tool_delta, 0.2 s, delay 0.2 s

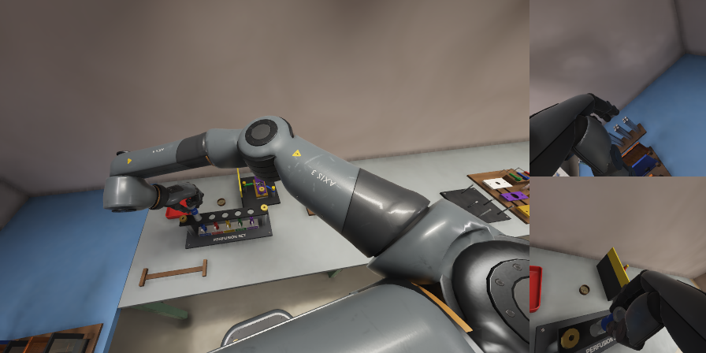R -246 515 333, 8 100 0, 60 -5 80, 12, tips 17 30 123, 25 58 124, 6 59 124, -14 43 56. L -663 364 25, -1 100 0, 100 1 7, 96, tips 17 13 122, 29 -106 123, 6 -107 125, -18 -107 121. Base. Head -17 48. Camera 720, 0 74 67, 100 0 0

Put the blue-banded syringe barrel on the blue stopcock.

R500500504500500500488t502520493i499489496m500487494r500499500 L500500500 B500500500
